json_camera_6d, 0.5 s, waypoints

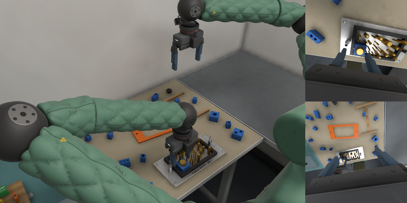R 131 -153 1031, 1 79 61, 80 -37 47, 110. L 103 211 989, 2 80 60, 83 -35 43, 57. Camera 1653, -1 -79 -61
{"right": {"position": [0.131, -0.153, 1.031], "rotation": [-0.598, -0.482, 0.641, 0.802, -0.373, 0.467], "gripper": 0.110}, "left": {"position": [0.103, 0.211, 0.989], "rotation": [-0.555, -0.492, 0.671, 0.832, -0.346, 0.434], "gripper": 0.057}}

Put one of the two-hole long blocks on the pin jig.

{"right": {"position": [0.129, -0.152, 1.029], "rotation": [-0.597, -0.483, 0.640, 0.802, -0.374, 0.466], "gripper": 0.110}, "left": {"position": [-0.006, 0.255, 0.939], "rotation": [-0.011, -0.520, 0.854, 1.000, -0.017, 0.002], "gripper": 0.057}}
